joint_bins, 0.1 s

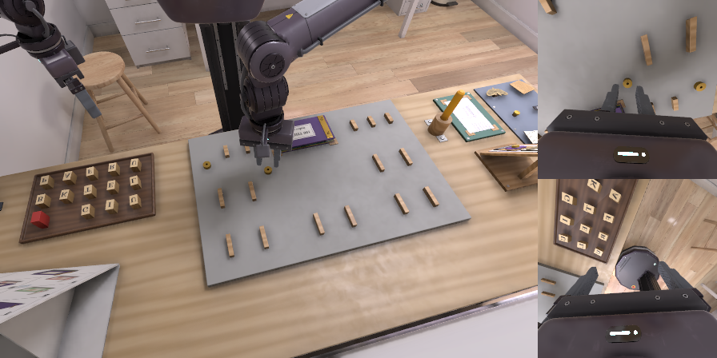R joints 149 66 -141 134 -80 19 -161, 350 -285 183, 0 0 -100, -76 -65 0, 110. L joints 99 32 -112 104 -72 3 150, 453 122 63, 0 0 -100, -18 -98 0, 30. Torso joints 699. Base. Camera 871 122 629, -54 0 -84, 3 100 -2

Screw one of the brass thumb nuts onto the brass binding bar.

128 128 128 128 128 128 128 255 123 127 126 125 131 124 126 70 128 128 128 128
